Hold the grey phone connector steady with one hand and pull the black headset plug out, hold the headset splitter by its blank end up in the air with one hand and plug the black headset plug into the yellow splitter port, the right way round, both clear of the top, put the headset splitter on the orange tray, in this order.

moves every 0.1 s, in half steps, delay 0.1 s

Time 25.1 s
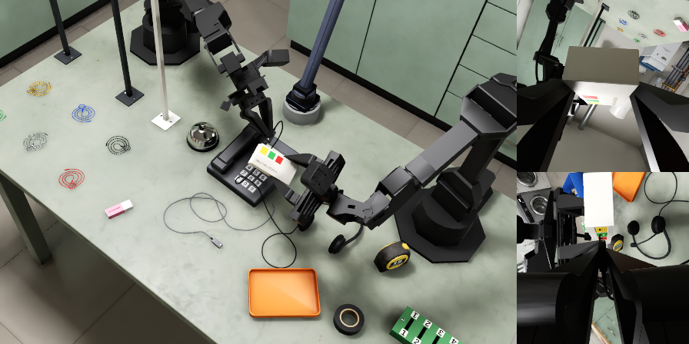C553 R520714433550562439477577559006 L522724423428522566447544427045

L505474508
R501482503498500499500
R499482504 L505474508497500507500
R499482504500502500500
L505474508496502509500
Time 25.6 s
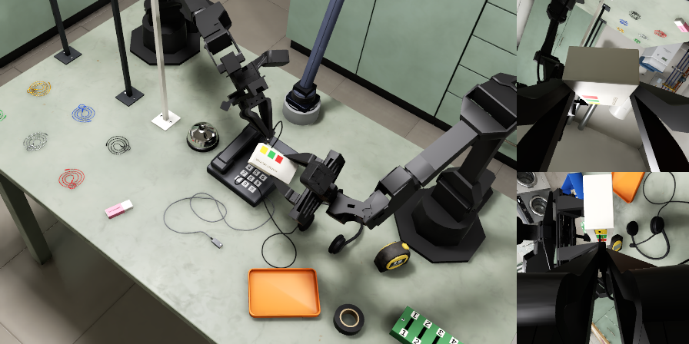C553 R520715433550562440476577560006 L522724423428522566447544428045

R499482502 L505474508
L505474510497502507500
R497484501498502499500 L506474513
R492486499 L505472515
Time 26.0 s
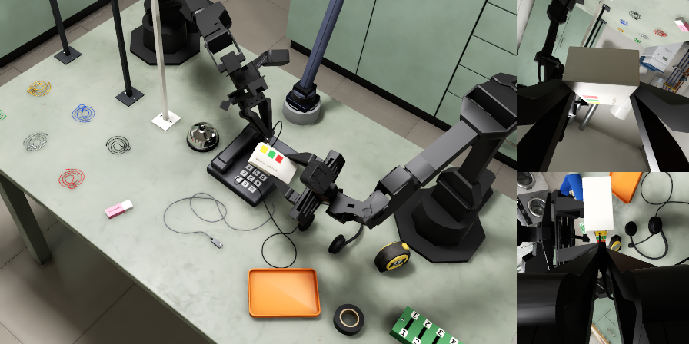C553 R520715433549563440477576561006 L522724423429522566446543428045

R485486494497504501500 L506472517499504508500
R476488489497504503500 L507470520499506508500
R469490486496506505500 L509470522
R467490485 L509470522
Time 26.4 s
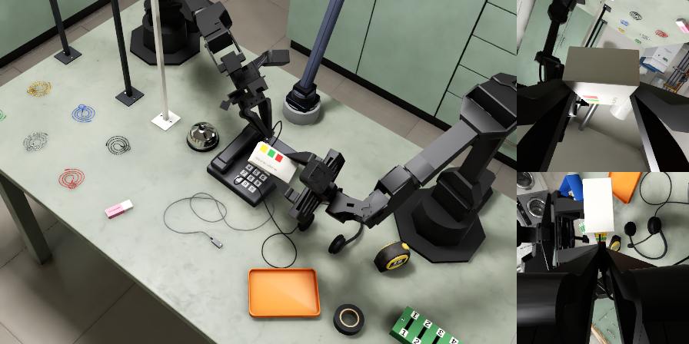C553 R520715434549564440476576561006 L522724424429522567446544428045

L509470522496506509500
R466490483
hold
hold
hold
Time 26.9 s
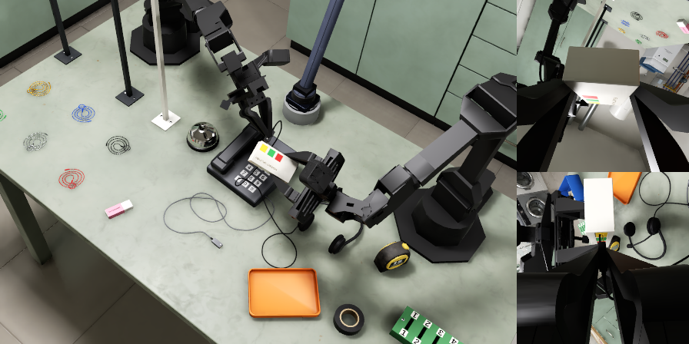C553 R520715434548564440476575561006 L522724424429522567447545428045

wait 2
R459480485496510500500 L509474522496508509500
R452470484494512500500 L508478524498510510500
R447468482 L509478527
R443468481493512502500 L508478529498512510500
